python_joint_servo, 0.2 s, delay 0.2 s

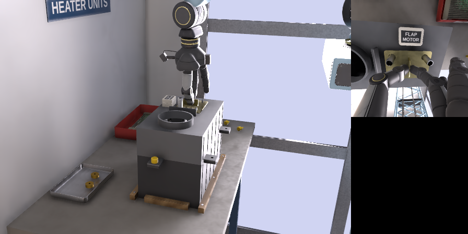R joints -35 39 -30 123 29 28 74, 581 69 276, -2 -9 -100, 0 -100 9, 0, tips 0 -13 175, 30 108 171, 0 8 177, -30 95 176. Torso joints 657. Base. Camera 276 1221 651, 28 -89 -35, -95 -30 2
arm.servo_j([-0.612, 0.680, -0.518, 2.143, 0.510, 0.483, 1.291])
arm.gripper.move(0.000)
arm.move_thumb(0.000, -0.013, 0.175)
arm.move_index(0.030, 0.108, 0.171)
arm.move_middle(0.000, 0.008, 0.177)
arm.move_ring(-0.030, 0.095, 0.176)
torso.move(0.657)
base.move(0.000, 0.000, 0.000)

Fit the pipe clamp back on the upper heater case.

arm.servo_j([-0.603, 0.692, -0.507, 2.141, 0.518, 0.472, 1.286])
arm.move_index(0.030, 0.108, 0.170)
arm.move_middle(0.000, 0.007, 0.177)
